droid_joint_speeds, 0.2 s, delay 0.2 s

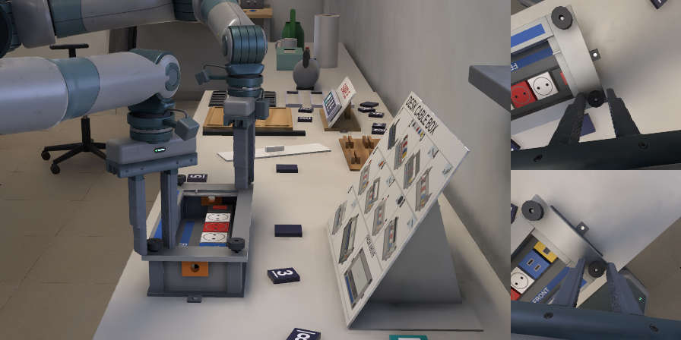R joints 93 60 -95 125 -90 87 118, 488 -306 85, -1 0 -100, -80 -60 1, 37. L joints 99 18 -104 93 -82 78 -119, 612 31 86, 0 0 -100, 21 98 0, 37. Torso joints 599. Base. Camera 672 -1435 533, -3 96 -28, 100 3 0

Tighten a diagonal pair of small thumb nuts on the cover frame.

[0.05, -0.01, -0.03, 0.02, 0.00, 0.02, -2.06, 0.71, 0.10, -0.04, -0.13, -0.01, 0.11, -0.08, 2.07, 0.71, -0.008, 0.000, 0.000, 0.00]
